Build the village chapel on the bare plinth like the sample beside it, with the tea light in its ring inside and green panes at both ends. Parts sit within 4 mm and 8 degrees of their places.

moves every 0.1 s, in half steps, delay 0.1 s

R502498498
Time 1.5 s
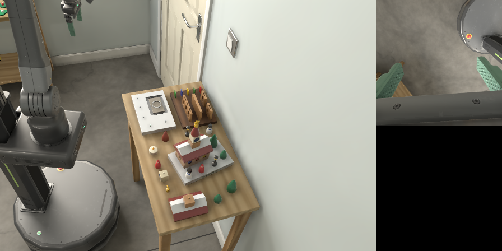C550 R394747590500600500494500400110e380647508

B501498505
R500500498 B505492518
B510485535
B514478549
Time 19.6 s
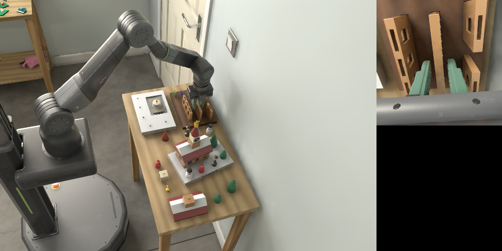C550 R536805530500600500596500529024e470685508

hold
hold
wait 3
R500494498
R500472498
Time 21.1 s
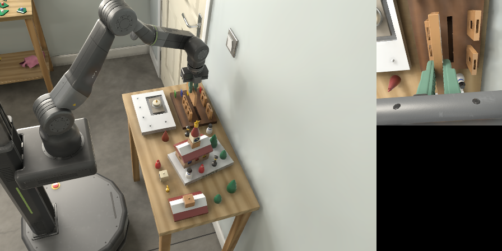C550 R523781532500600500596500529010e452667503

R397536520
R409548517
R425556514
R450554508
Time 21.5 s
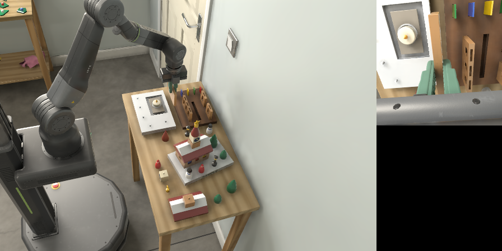C550 R502790537500600500596500529010e444665508

R474546504
R490524501
hold
hold
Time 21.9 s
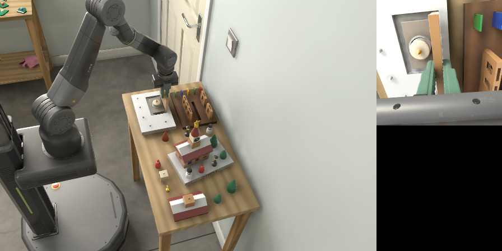C550 R497798538500600500596500529010e446667511

R500498498
hold
hold
hold
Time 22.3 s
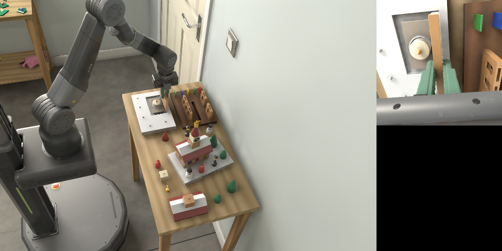C550 R497798538500600500596500529010e446667511

R500498496
hold
hold
hold
R498502500
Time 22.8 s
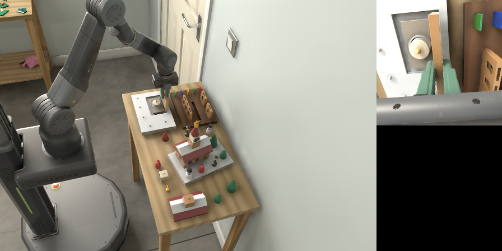C550 R497798538500600500596500529010e446667511

R498508500
R498508500
R498506498
R498506498
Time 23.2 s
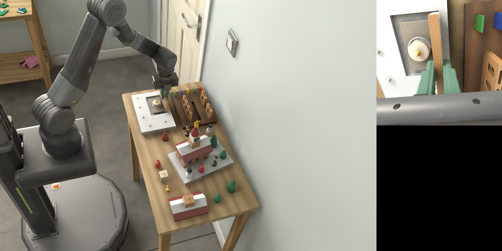C550 R497800538500600500596500529010e447668512

R500506498
R500508498
R500512498
hold
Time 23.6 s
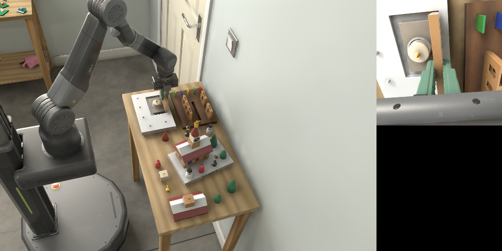C550 R497801538500600499596500529011e447669513

hold
hold
R500496496
R500486496
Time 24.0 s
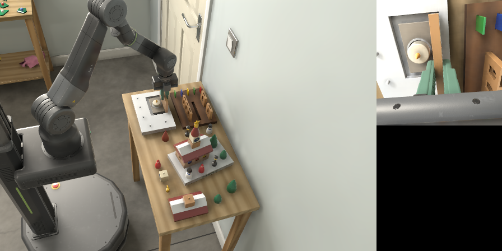C550 R497801538500600499596500529010e447669513

R500484498
R498490500
R496498500
R498504500
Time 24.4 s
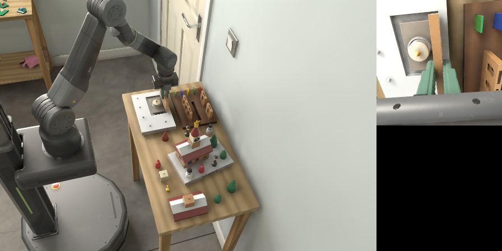C550 R497800538500600500596500529010e446668512

R500506498
R500506498
R498510498
R498514498
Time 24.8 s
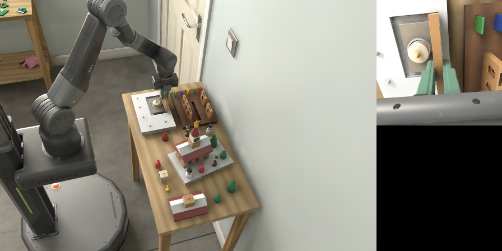C550 R497801538499600501596500529010e447669512

R498512498
hold
hold
R498500498
R498488498
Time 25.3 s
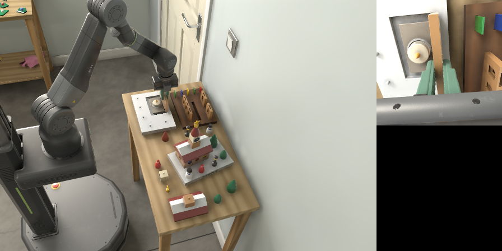C550 R497801538500600501596500529010e447669512

R498486498
R498490496
R498500496
R500504498
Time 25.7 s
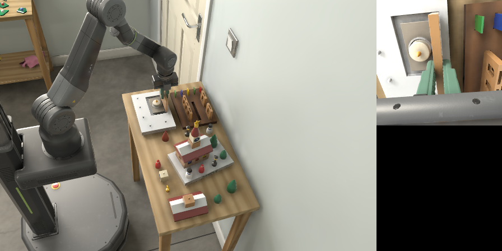C550 R497800538500600500596500529010e446668512

R500506498
R498506498
R498508498
R498512498
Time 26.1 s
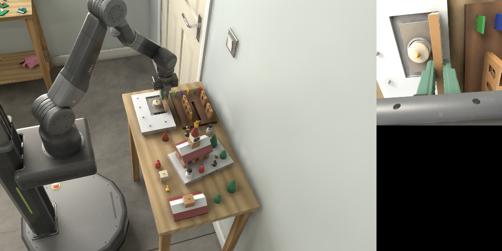C550 R497801538500600501596500529010e447669512

R498512498
hold
hold
hold
R500498498500500500512
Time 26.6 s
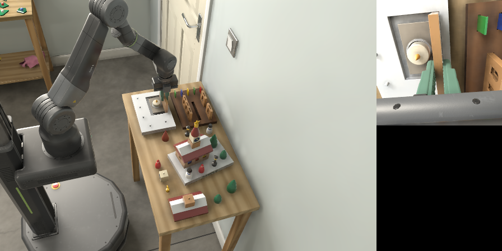C550 R496803538500600500596500529010e448670513

hold
hold
hold
hold
hold
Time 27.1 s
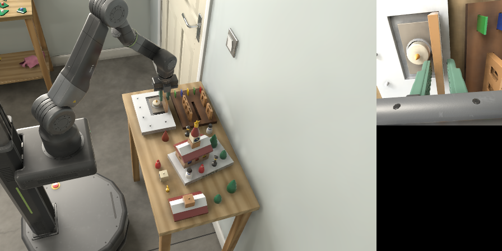C550 R497803538500600500596500529022e448670513

R498494498
R498470498
R500444498502500500508
R506418498
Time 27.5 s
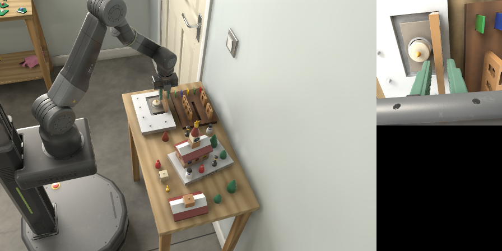C550 R497799538500600500596500529022e446668512

R515406493
R543426487500500498500
R575462480
R596502476500500498500
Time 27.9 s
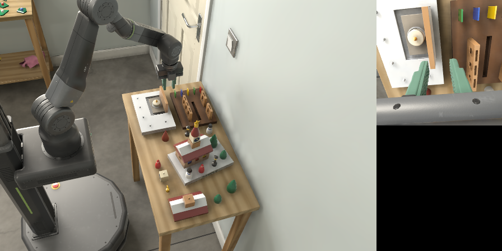C550 R506782536501600501596499529030e444662504

R606528474502500496500
R610540471502500496500
R610542471502500496500
R604542472502500494500
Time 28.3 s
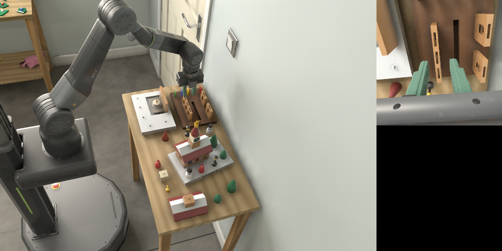C550 R530789530503600501596497529030e460674504

R596538472
R579530478
R555522486
R528510494
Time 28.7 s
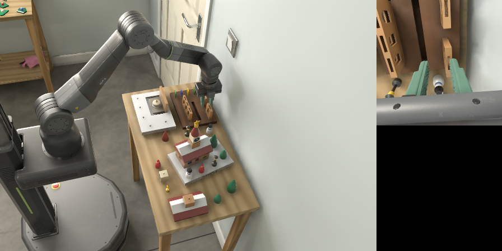C550 R548797526504600502596496529030e472685504

R508502497
hold
hold
hold
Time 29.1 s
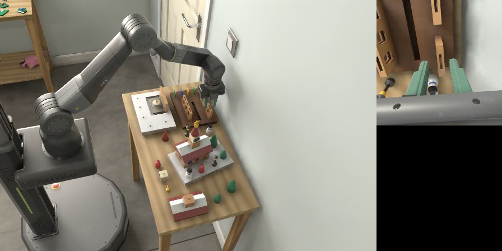C550 R549797526505600502596495529030e473686504

hold
hold
R496498500
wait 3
R500518498
R500536500
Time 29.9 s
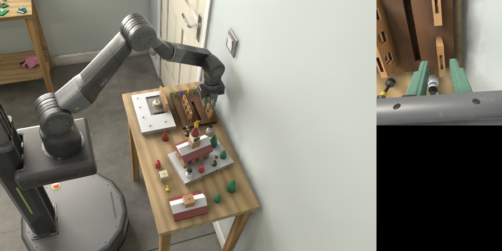C550 R549797526505600502596495529030e473686504

R498538500
R498526500500500498476
R498512500
hold
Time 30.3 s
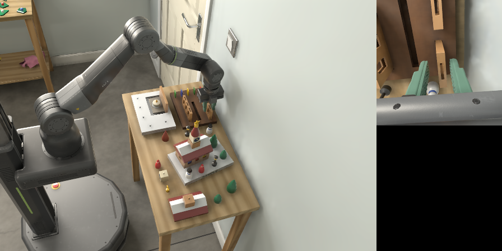C550 R549805526505600502596495529030e475690505

R500498498
hold
hold
R498494498
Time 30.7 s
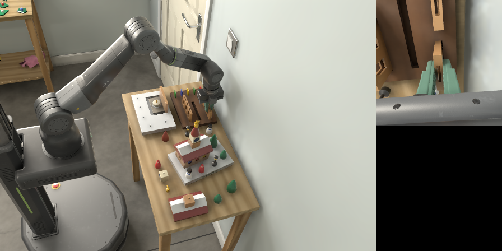C550 R549805526505600502596494529010e475690505

R498472500
R498444500
R492414501
R478400504
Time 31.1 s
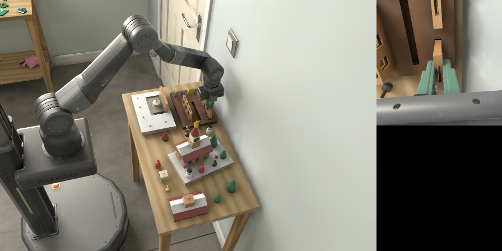C550 R549799526505600502596494529010e473686504

R447410514
R418434524500504502500
R398460532500516502500
R392482534500534502500
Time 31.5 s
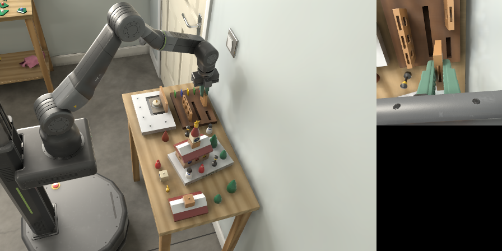C550 R538781529505600502596494528010e461673502

R396492532502558502500
R404496528502578502500
R412496525502588502500
R420496524502590504500
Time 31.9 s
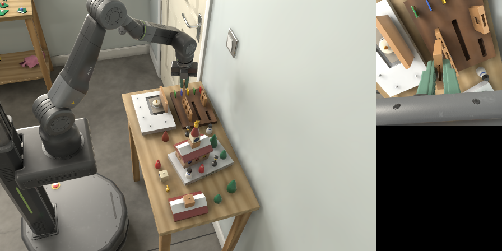C550 R514778537505600500597495478010e444662504

R421496522504590504500
R419498522504590504500
R410498527502588506500
R406500529502582506500
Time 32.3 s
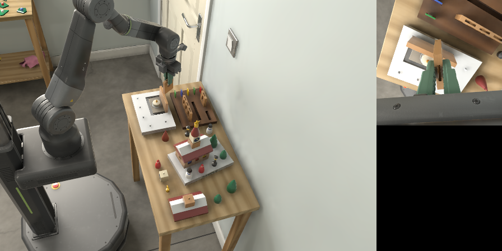C550 R498778542503600500568498427010e437659504

R410504529500558504500
R424510526500530502500
R453520520502512502500
R483534511
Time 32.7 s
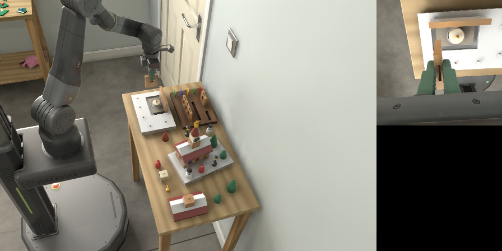C550 R478780549500600500530499405010e427657507

R507556508
R521572506
R524566502
R522550500
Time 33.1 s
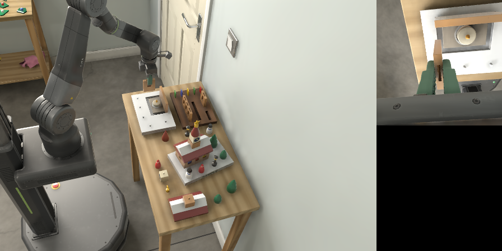C550 R479791551499600500529500404010e432662513

R512526499
hold
hold
hold
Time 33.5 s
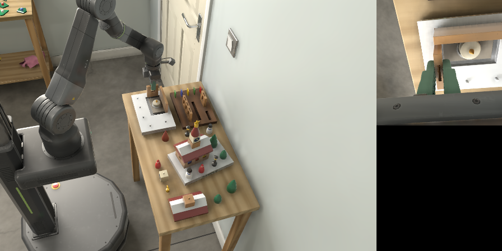C550 R482798551500600500529500404010e437666517

hold
R506500498
R510500499
R506502500
